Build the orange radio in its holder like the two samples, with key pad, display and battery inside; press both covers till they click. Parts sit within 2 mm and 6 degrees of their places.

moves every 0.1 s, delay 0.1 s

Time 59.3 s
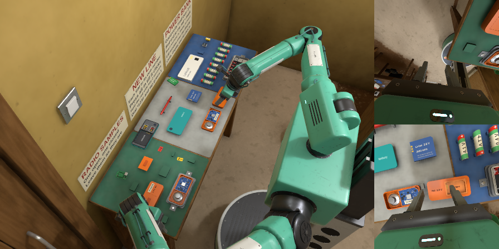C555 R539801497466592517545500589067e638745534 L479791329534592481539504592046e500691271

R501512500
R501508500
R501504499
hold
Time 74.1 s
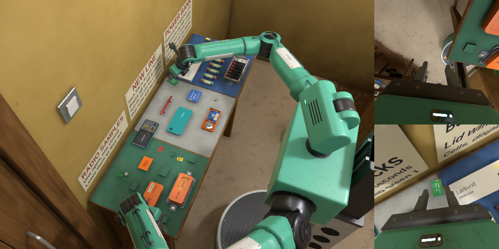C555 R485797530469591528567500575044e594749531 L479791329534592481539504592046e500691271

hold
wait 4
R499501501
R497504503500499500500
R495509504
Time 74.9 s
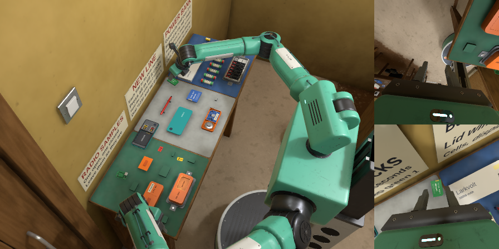C555 R484798531469591528567500575044e594749530 L479791329534592482539504592046e500691271

R495513504500499500500
R497515502
R499515501500499500500
R500513500
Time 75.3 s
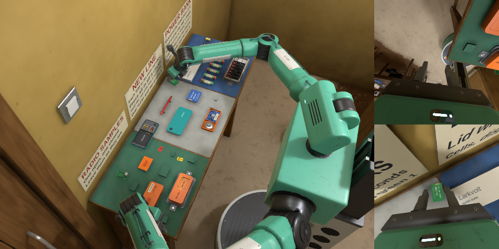C555 R482804532469591528565500576044e592752530 L479791329534592481539504592046e500691271

R501509500
hold
hold
hold
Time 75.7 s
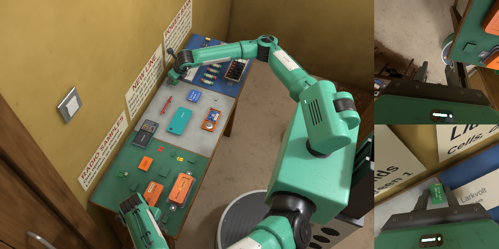C555 R482807532468591527565500576043e592753530 L479791329534592482539504592046e500691271

R501499500
R501497500
R501496500
hold
hold
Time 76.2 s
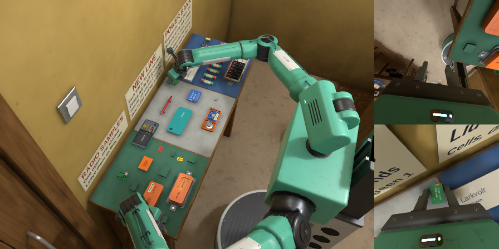C555 R482806532468591527565500576044e592753530 L479791329534592481539504592046e500691271

R501499499500500500486
hold
hold
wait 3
R501493500
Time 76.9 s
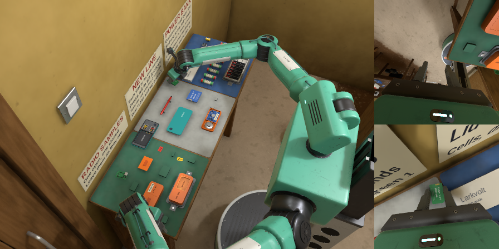C555 R482806532468591527565500576033e592752530 L479791329534592481539504592046e500691271

R501486499500500501500
R501477495500498501500
R502472488500495501500
R504471472501490501500
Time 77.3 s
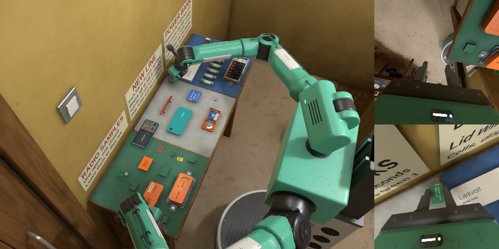C555 R482797530466590526562500578033e593750530 L479791329534592481539504592046e500691271

R505474457502486501500
R506481447503482500500e497492500
R507490441504479498500
R507496439504478497500
